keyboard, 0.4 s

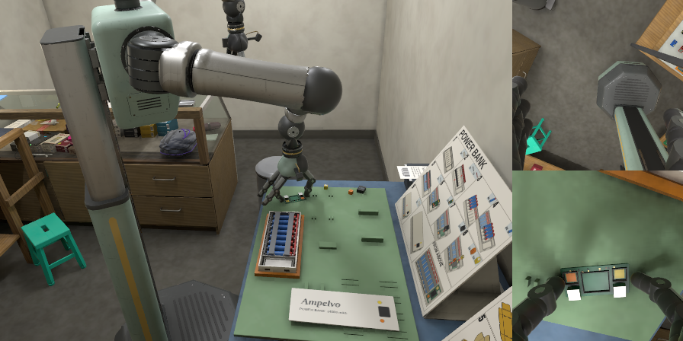R 70 709 1058, 1 100 0, -97 1 -22, 65, tips 0 -42 145, 23 101 131, 0 40 146, -23 103 129. L -90 433 1478, 0 100 0, 34 0 -94, 126, tips 0 76 145, 23 -74 147, 0 -74 147, -23 -74 147. Base. Camera 735, -3 50 87, 100 7 0

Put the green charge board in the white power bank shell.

R> a1 r1 x15 thumb 0 9 0 middle 0 -9 0
